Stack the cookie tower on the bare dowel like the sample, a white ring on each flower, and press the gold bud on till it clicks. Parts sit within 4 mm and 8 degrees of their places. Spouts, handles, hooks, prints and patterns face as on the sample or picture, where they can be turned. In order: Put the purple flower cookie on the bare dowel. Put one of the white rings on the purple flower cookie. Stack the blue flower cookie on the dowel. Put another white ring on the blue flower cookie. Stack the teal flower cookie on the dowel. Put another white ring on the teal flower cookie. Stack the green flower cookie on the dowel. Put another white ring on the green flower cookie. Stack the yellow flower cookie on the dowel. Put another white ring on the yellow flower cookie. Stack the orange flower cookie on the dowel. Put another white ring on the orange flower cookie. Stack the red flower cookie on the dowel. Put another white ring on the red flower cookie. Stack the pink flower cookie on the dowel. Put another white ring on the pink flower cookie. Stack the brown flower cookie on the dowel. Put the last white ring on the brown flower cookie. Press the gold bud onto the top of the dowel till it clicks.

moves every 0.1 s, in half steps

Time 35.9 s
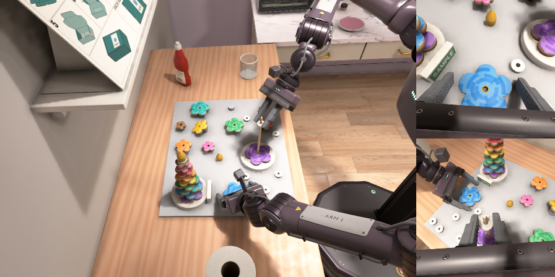C551 R525669398444571457439500579022e597604495 L503709367475570567594500534103e576619285

R503588501e488534498
R503590501e484536493
R503590501e487540494
R503588501e484542491
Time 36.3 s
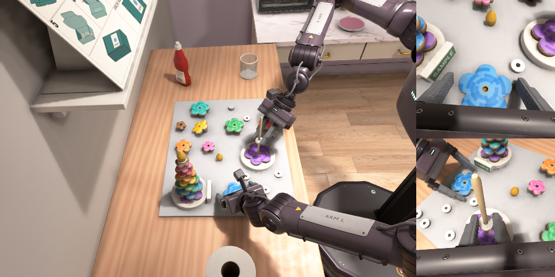C551 R525689398444571457439500579022e594612494 L503709367475570567594500534103e576619285

R503576501e483534490
R503560501
R503542501
R503526501
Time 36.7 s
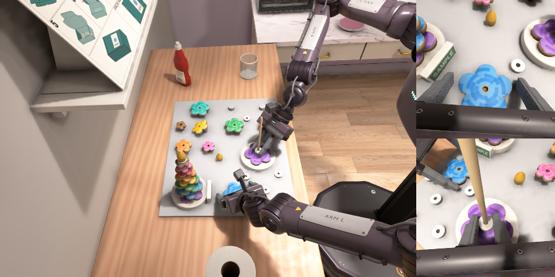C551 R525701398444571457439500579022e592619492 L503709367475570567594500534103e576619285

R503512501
hold
hold
R502498499500500500521 L502504499500500500476
hold
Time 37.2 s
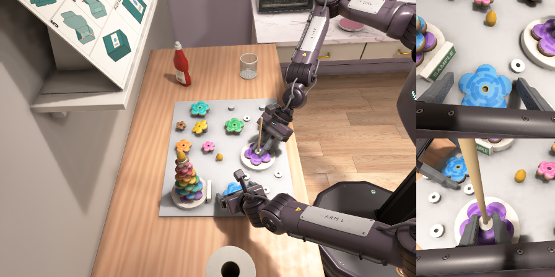C551 R525702398444571457439500579022e591620492 L503709367475570567594500535103e576619285

hold
L504504499497500499500
hold
hold
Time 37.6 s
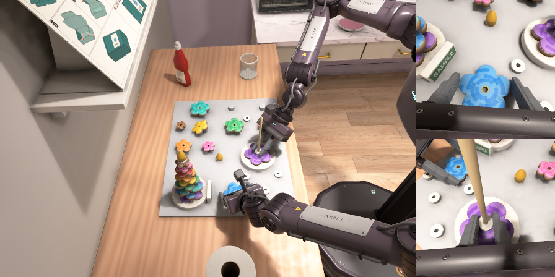C551 R525702398444571457439500579022e591620492 L503709367475570567594500535084e576619285

hold
hold
L504504499500500500494
hold
